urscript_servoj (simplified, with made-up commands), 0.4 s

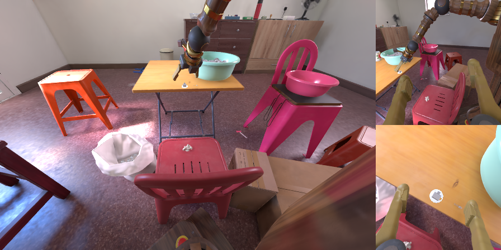R joints 107 23 8 70 59 10 108, 660 -411 576, 61 -17 -77, -27 -96 1, 100. L joints 120 21 19 90 55 -77 52, 458 66 791, -22 -97 -7, -95 20 23, 100. Torso joints 136. Camera 153 -50 789, 61 -46 -65, -59 -81 1
right: servoj([1.8671, 0.3995, 0.1424, 1.2261, 1.0369, 0.1674, 1.8903])
right: rq_move(0)
left: servoj([2.0867, 0.3723, 0.3247, 1.5751, 0.9514, -1.3493, 0.9049])
left: rq_move(0)
set_torso([0.136])

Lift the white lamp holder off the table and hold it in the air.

right: servoj([1.9517, 0.3568, 0.0563, 1.2744, 1.1364, 0.1198, 1.8547])
left: servoj([2.1596, 0.3780, 0.3203, 1.5973, 0.9571, -1.3565, 0.9553])
set_torso([0.107])
